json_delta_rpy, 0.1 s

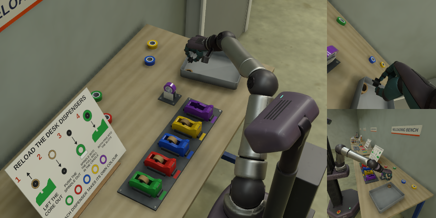R 536 -523 113, 23 -22 -95, 97 -4 24, 10, tips 15 29 125, 15 64 126, 7 44 64, -10 43 57, -22 41 53. Base. Camera -155 934 1440, 35 -61 -72, -87 -50 0

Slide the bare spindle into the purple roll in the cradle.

{"arm": {"position": {"x": 3.1, "y": 18.9, "z": -6.5}, "rotation": {"roll": 3.1, "pitch": 2.4, "yaw": 0.6}, "grip": 0.00}}
